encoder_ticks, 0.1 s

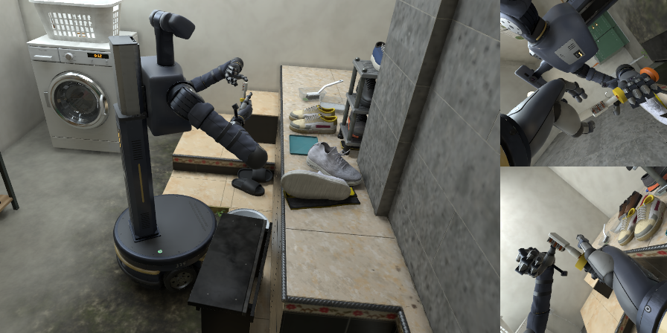R joints 50 38 -88 122 120 35 17, 429 83 854, 2 99 12, 99 -3 12, 0, tips 67 95 77, 21 55 94, 5 46 87, -12 45 82, -29 48 76. L joints 42 37 -22 97 142 -92 -147, 442 106 955, 16 -99 -2, 99 16 -2, 50, tips 15 -14 124, 23 -79 125, 6 -79 125, -10 -40 66, -22 -39 60. Torso joints 507. Base. Camera -320 -1510 1564, 40 75 -53, 90 -43 6
2617,2477,1042,3435,3415,2447,2244,0,67,95,77,21,55,94,5,46,87,-12,45,82,-29,48,76,2526,2466,1800,3149,3666,999,380,50,15,-14,124,23,-79,125,6,-79,125,-10,-40,66,-22,-39,60,507,0,0,2048

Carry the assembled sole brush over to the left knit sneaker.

2618,2478,1042,3436,3417,2447,2242,0,64,95,80,22,54,90,5,46,83,-12,45,80,-29,48,75,2527,2466,1799,3150,3666,1000,380,50,15,-15,124,23,-79,125,6,-79,125,-10,-40,66,-21,-39,59,507,0,0,2059
